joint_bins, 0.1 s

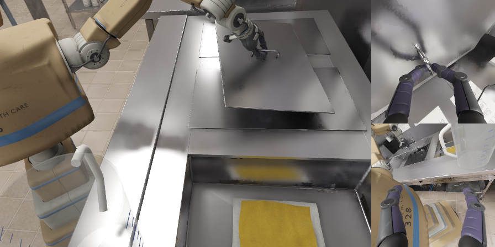R joints 93 56 -26 143 -64 30 -112, 263 -103 398, 17 85 -50, 80 -41 -43, 126, tips 0 -74 146, 0 74 147. L joints 1 126 -25 84 -66 -4 37, 222 815 261, -6 68 -73, -64 53 55, 0, tips 0 3 143, 0 -9 147. Torso joints 393. Camera 851 196 778, -65 29 -70, 49 86 -10

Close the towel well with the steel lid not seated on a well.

128 128 128 128 128 128 128 255 128 128 128 128 128 128 129 130 129 130 128 129 127 0 128 128 128 128 128 128 128
